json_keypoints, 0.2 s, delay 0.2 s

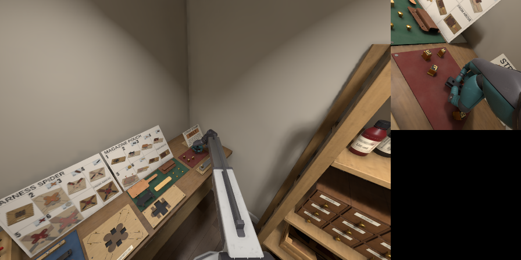R 826 -120 833, 1 1 -100, 57 82 2, 0, tips 18 34 105, 19 60 104, 7 32 75, -8 29 68, -17 31 58. Base. Camera 39 144 1628, 79 -25 -56, -30 -95 0
{"arm": {"points": [825.2, -121.4, 952.6, 820.8, -128.2, 832.4, 832.2, -111.8, 832.7], "thumb": [17.6, 33.8, 104.7], "index": [18.8, 59.9, 104.3], "middle": [7.1, 31.9, 75.2], "ring": [-7.9, 28.7, 68.0], "little": [-16.7, 30.7, 58.5]}, "base": [0.0, 0.0, 0.000]}

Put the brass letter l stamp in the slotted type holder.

{"arm": {"points": [821.9, -122.9, 957.2, 813.3, -128.8, 837.2, 829.6, -117.3, 837.1], "thumb": [17.9, 39.9, 100.6], "index": [19.8, 52.9, 100.3], "middle": [6.9, 31.6, 71.1], "ring": [-8.0, 28.7, 64.0], "little": [-16.5, 31.1, 58.2]}}
